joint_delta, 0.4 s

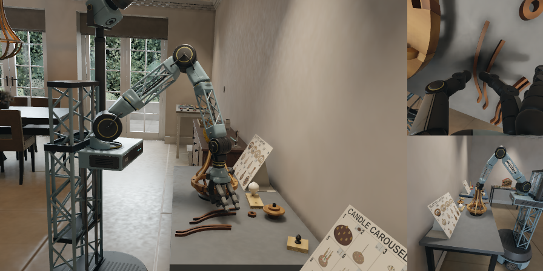R joints -24 43 -30 121 47 29 8, 608 -13 61, -1 0 -100, 63 -78 -1, 15, tips 0 -20 176, 30 124 157, 0 18 178, -30 125 157. Torso joints 492. Base. Camera 655 -1475 674, -8 98 -20, 99 10 5

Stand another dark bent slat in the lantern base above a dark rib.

R504503504500504496498501t500500500i500500501m500500500r500499500 B500500500
